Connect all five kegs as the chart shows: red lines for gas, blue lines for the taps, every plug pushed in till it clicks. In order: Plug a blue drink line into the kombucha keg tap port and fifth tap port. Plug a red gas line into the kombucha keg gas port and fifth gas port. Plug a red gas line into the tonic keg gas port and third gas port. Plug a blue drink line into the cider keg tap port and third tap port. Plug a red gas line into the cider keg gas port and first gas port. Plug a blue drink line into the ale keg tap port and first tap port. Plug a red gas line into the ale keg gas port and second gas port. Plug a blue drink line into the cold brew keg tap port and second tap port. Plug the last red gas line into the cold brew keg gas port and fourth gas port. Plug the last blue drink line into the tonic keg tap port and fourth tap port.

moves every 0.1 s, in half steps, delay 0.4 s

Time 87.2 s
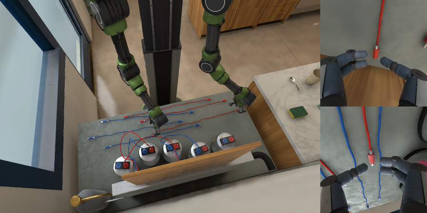C563 R483806357487596476525480405023t500480628i512519630m488520630e451701412 L639804398521598493475512596026t500522629i512479631m488479630e570700423

R496510512517500503500i500501501m500501501 L497520502
R495504511517500503500 L497518502
R495504511512500504500 L498514501
R496502508508500502500 L498510501
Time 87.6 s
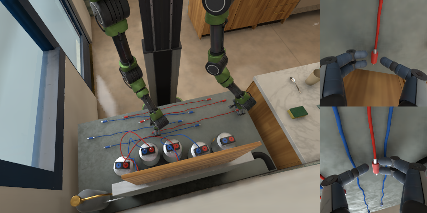C563 R482812358486597480526484405019t500482628i512518630m488518630e455700406 L640809398519598498475507597026t500522629i512479631m488479630e577698418

hold
Rt500497502 Lt500500501
R498502504t500496502
hold
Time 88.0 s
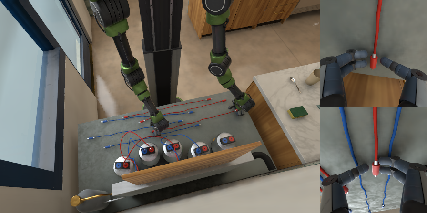C563 R482812359484598488526493404020t500482628i512519631m488519631e458700402 L640812398519598498475507597026t500522629i512479631m488479630e580697416

Rt500502502i500496500m500496500 Lt500497501i500504500m500504500
Rt500504501i500495500m500495500 Lt500496501i500505500
Rt500504501i500495500m500495500 Lt500496501i500505500m500505500
Rt500504501i500495500m500495500 Lt500496501i500505500m500505500
Rt500504501i500495500m500495500 Lt500496501i500505500m500505500
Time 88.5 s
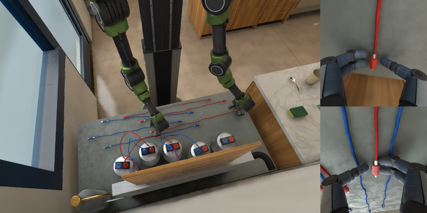C563 R482812360484598489526493404021t500481629i512519631m488519631e458700402 L640812398519598498475507597025t500522629i512479631m488480630e580697416

Rt500500501i500499500m500499500 Lt500496501i500505500m500505500
Rt500506496i500496497m500495497 Lt500501501i500505500m500500501
Rt500514491i500489494m500489494 Li500502500m500499500
Rt500518487i500485491m500485491 Lt500494496i500504497m500505497
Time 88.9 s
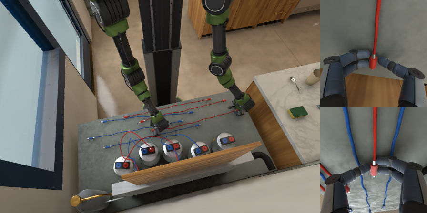C563 R482812360484598489526494404010t500486629i512513631m488514631e458700402 L640812398519598498475507597014t500516629i512486631m488485630e580697416

Ri500486492m500486492 Lt500487492i500508494m500511494
Rt500516489 Lt500482488i500512492m500514492
Rt500515490 Lt500484490m500513493
Rt500512493i500489494m500488494
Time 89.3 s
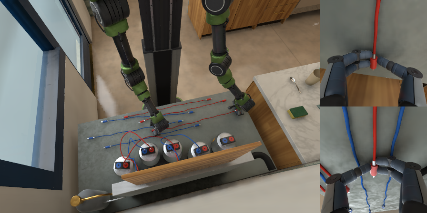C563 R482812360484598489526494404007t500488628i512512630m488513630e458700402 L640812398519598498475507597011t500516629i512489631m488486631e580697416

Rt500511494i500490495m500490495 Lt500489494i500510495m500511495
Lt500490495i500508496m500510496
Rt500511494 Lm500510495
Lt500489494i500509495
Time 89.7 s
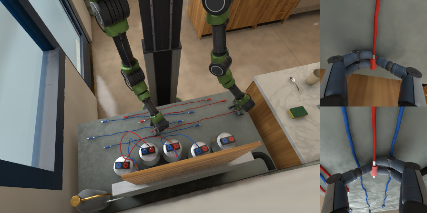C563 R482812360484598489526493404007t500489627i512512630m488513630e458700402 L640812398519598498475507597007t500512627i512489630m488487630e580697416

Lt500487492i500511494m500512494
Lt500486491i500512493m500513493
Rt500512493m500489495 Lt500485490i500513492m500514492
hold
Rt500513492i500488494m500488494
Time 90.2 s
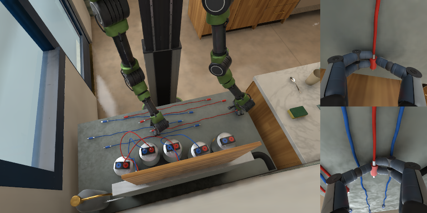C563 R482812360484598489526493404007t500488628i512512630m488513630e458700402 L640812398519598498475507597007t500512627i512489630m488487630e580697416

Rt500515490i500487493m500487493
Rt500516489m500486492
Ri500487492
Rt500513492i500489494m500488494
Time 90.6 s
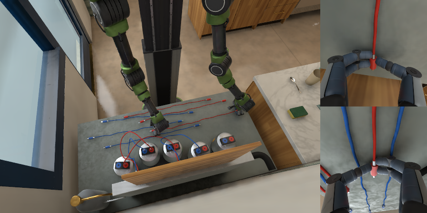C563 R482812360484598489526493404007t500488628i512512630m488513630e458700402 L640812398519598498475507597007t500512627i512489630m488487630e580697416

Rt500510494i500490495m500490495
Rt500511493m500489494
Rt500513492i500488494m500488494
Rt500514491i500488493m500487493
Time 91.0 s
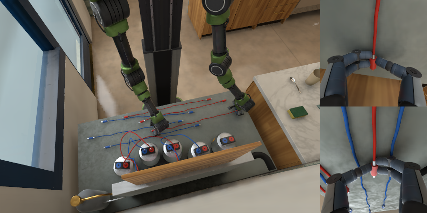C563 R482812360484598489526493404007t500489627i512512630m488513630e458700402 L640812398519598498475507597007t500512627i512489630m488487630e580697416

Ri500487493
Rt500515489i500487492m500486492
Rt500514491i500488493m500487493
Rt500513492i500489494m500488494
Rt500510494i500490495m500490495
hold
Rt500512493i500489494m500488494
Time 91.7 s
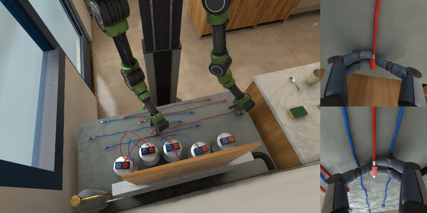C563 R482812360484598489526493404007t500489627i512512630m488513630e458700402 L640812398519598498475507597007t500512627i512489630m488487630e580697416

Rt500514491i500488493m500487493
Rt500515489i500487492m500486492
Rt500514491i500488493m500487493
Rt500512493i500489494m500489494
Rt500511494i500490495
Rm500490495
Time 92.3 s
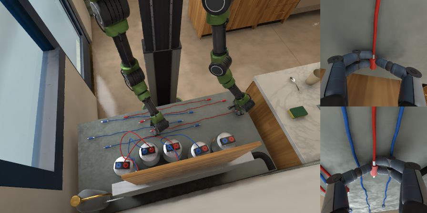C563 R482812360484598489526493404007t500488627i512512630m488513630e458700402 L640812398519598498475507597007t500512627i512489630m488487630e580697416

R499494503t500512492i500489494m500488494 L498494501
R512466514493494497500t500514491i500488493m500487493 L492470498496500501500
R530434531489488495500m500488493 L483444492489498502500
R558420558488476489500t500511494i500490495m500490495 L462432479480492513500
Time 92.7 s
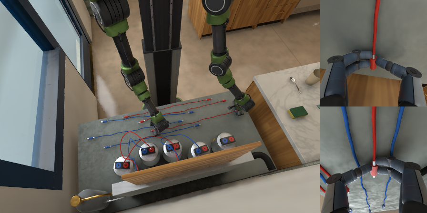C563 R482812360484598489526493404007t500488628i512512630m488513630e458700402 L640812398519598498475507597007t500512627i512489630m488487630e580697416

R580420581487466484500t500512492i500489494m500488494 L445436467472486523500
R598422586488458482500t500514491i500488493m500487493 L434446455468484531500
R609420577488456482500t500516489i500487492m500486492 L432452452467482534500
R616416559489456481500 L432454449468482535500
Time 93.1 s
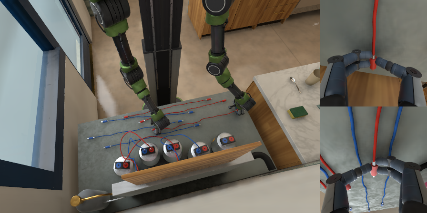C563 R486805363486598484530489405007t500488628i512512630m488513631e451701412 L638807397518598495474510596006t500512627i512489630m488487630e572700422

R619412548491456482500 L431454450467482537500
R621408537491456482500t500515490 L431454450467484537500
R621406530489456483500 L429454451467484537500
R620406518489456483500 L429452451467482537500
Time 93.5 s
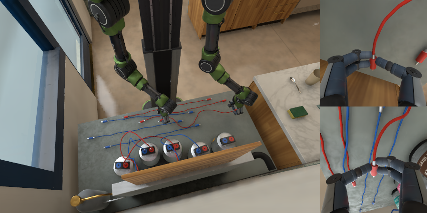C563 R503791376501597475551478417006t500489627i512512630m488513631e444701418 L627797389502597478461522590006t500512627i512489630m488487630e565701426

R623406507489456483500 L431452450467482537500
R620408490488454486500 L429452451467484537500
R618412472488452486500 L429452451467484537500
R611420443489452488500 L428450449468484538500
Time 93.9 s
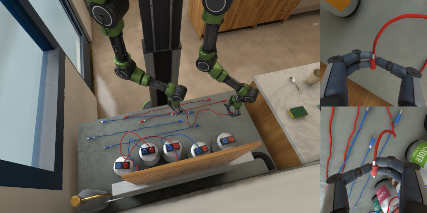C563 R525775382518594471568467435006t500489627i512512630m488513631e448701415 L614789379485590459447528580006t500512627i512489630m488487630e562701428

R600430416489452491500 L428448449468484538500
R583444390490452492500 L427446448468484538500
R569458372491452494500 L426446446468484538500
R553470359491454494500 L423442446469486540500
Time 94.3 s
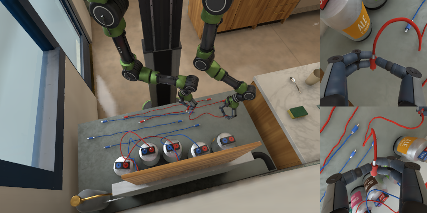C563 R550757378536589473581455462006t500489627i512512630m488513631e461700411 L600779369471573438431529566006t500512627i512489630m488487630e558701430

R541478352491454497500 L423438443469486540500
R532488349491456497500 L422436441471488539500
R523494347492456498500 L424434440471488536500
R514502349490456499500 L429436444474490534500
